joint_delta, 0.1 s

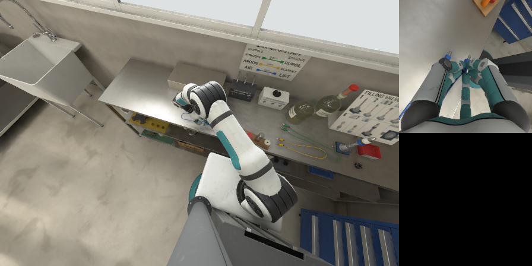R joints -52 68 75 153 -76 85, 443 314 66, 2 -70 -71, -96 19 -22, 14, tips 0 -14 146, 13 -5 146, 8 11 146, -9 14 147, -15 -6 147. Torso joints 806. Base. Camera -2 210 908, 38 13 -92, 33 -94 0

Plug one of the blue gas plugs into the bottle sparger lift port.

R500501498500499500499t500500500i501500500m500500500r499497499l501502499 B500500500
